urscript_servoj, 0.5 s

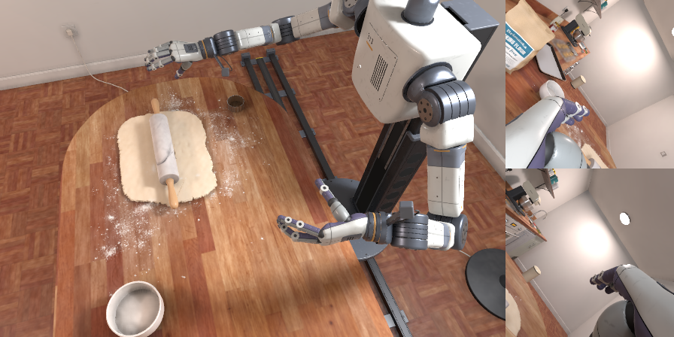R joints 35 43 -30 104 2 -40 30, 706 -283 179, 75 -17 -64, 66 28 69, 96, tips 15 -12 123, 21 106 124, 4 106 125, -13 107 122, -28 104 102. L joints -5 34 41 126 84 -58 70, 476 360 290, 49 -87 3, -86 -48 13, 96, tips 15 12 123, 21 -106 124, 4 -106 125, -13 -107 122, -28 -104 102. Torso joints 747. Camera 674 707 949, -15 -56 -81, -96 27 -1
servoj([0.6044, 0.7457, -0.5259, 1.8077, 0.0265, -0.7028, 0.5295]) # right
rq_move(0) # right
set_thumb([0.015, -0.012, 0.123]) # right
set_index([0.021, 0.106, 0.124]) # right
set_middle([0.004, 0.106, 0.125]) # right
set_ring([-0.013, 0.107, 0.122]) # right
set_little([-0.028, 0.104, 0.102]) # right
servoj([-0.0788, 0.5848, 0.7085, 2.1913, 1.4673, -1.0137, 1.2261]) # left
rq_move(0) # left
set_thumb([0.015, 0.012, 0.123]) # left
set_index([0.021, -0.106, 0.124]) # left
set_middle([0.004, -0.106, 0.125]) # left
set_ring([-0.013, -0.107, 0.122]) # left
set_little([-0.028, -0.104, 0.102]) # left
set_torso([0.747])

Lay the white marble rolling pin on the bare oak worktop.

servoj([0.6871, 0.7605, -0.6366, 1.7719, 0.2347, -0.9055, 0.7783]) # right
servoj([-0.0800, 0.5835, 0.7087, 2.1913, 1.4678, -1.0135, 1.2246]) # left
